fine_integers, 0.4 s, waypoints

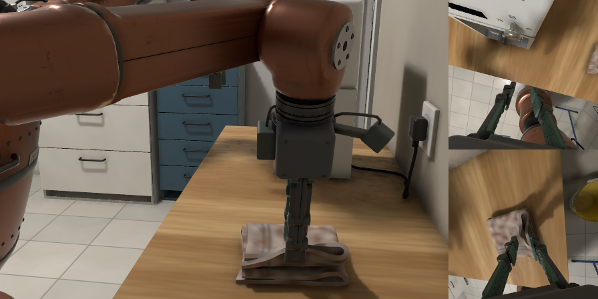R 690 -102 779, -2 28 -96, 7 -96 -28, 29. L 522 294 932, 0 0 -100, 0 -100 0, 40. Camera 687 -682 1064, -15 95 -28, 99 15 0
68993,-10201,77948,-28579,-1105,137,2858,52215,29429,93151,-31389,-2,34,4002

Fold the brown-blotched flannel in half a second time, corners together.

68974,-10178,78062,-28655,-1100,115,4546,52240,29497,93087,-31392,5,-210,4003
